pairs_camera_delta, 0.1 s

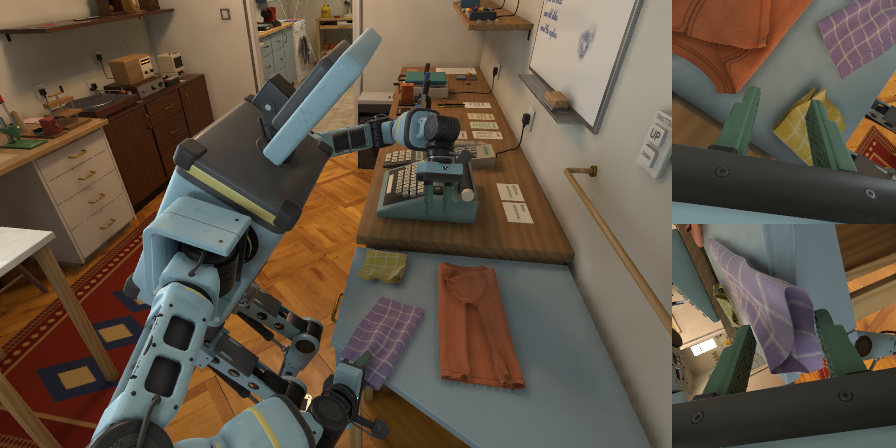R 59 315 828, 40 -9 91, -15 98 16, 52. L 265 -37 1010, -4 100 5, -95 -2 -31, 40. Base. Camera 1459, -4 -84 -55

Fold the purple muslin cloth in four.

R: position x=+0 y=-2 z=+0 grip=-13 | base forward=+0 left=+0 turn_left=+0.0
